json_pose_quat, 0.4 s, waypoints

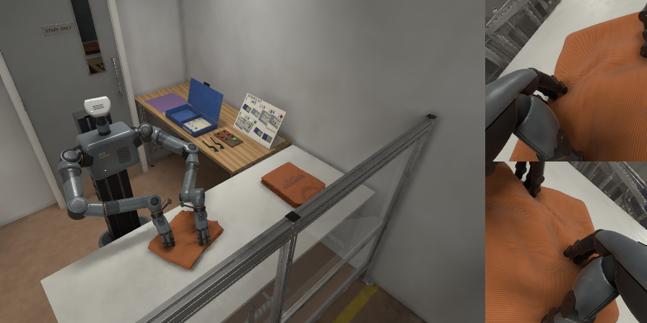R 599 17 822, -1 0 -100, 99 -16 -1, 91, tips 18 -4 123, 29 103 125, 6 103 125, -18 103 121. L 697 161 824, -1 0 -100, -91 42 1, 96, tips 17 13 122, 29 -107 123, 6 -111 124, -18 -107 121. Base. Camera 1685 -451 2195, -59 54 -60, 66 75 2
{"right": {"position": [0.599, 0.017, 0.822], "rotation": [0.003, -0.763, -0.647, 0.004], "gripper": 0.091, "thumb": [0.018, -0.004, 0.123], "index": [0.029, 0.103, 0.125], "middle": [0.006, 0.103, 0.125], "ring": [-0.018, 0.103, 0.121]}, "left": {"position": [0.697, 0.161, 0.824], "rotation": [0.002, 0.539, -0.842, -0.003], "gripper": 0.096, "thumb": [0.017, 0.013, 0.122], "index": [0.029, -0.107, 0.123], "middle": [0.006, -0.111, 0.124], "ring": [-0.018, -0.107, 0.121]}, "base": [0.000, 0.000, 0.000]}

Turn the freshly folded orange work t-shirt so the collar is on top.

{"right": {"position": [0.603, 0.006, 0.819], "rotation": [0.006, -0.735, -0.678, 0.005], "gripper": 0.095, "thumb": [0.017, -0.009, 0.123], "index": [0.029, 0.102, 0.125], "middle": [0.006, 0.104, 0.124], "ring": [-0.017, 0.103, 0.121]}, "left": {"position": [0.687, 0.159, 0.821], "rotation": [0.003, 0.575, -0.818, -0.006], "thumb": [0.017, 0.012, 0.122], "index": [0.029, -0.106, 0.123], "middle": [0.006, -0.106, 0.125]}}
